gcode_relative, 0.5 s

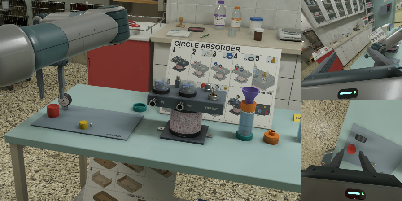R 609 0 89, 0 -1 -100, 40 -92 1, 60. L 602 184 442, 83 -51 -20, -55 -82 -17, 128. Base. Camera -390 -825 575, 85 37 -37, 41 -91 3

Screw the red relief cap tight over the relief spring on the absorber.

T1 G91 G1 X0.1 Y0.4 Z-9.2 A0.2 B0.2 C0.2 S60.5
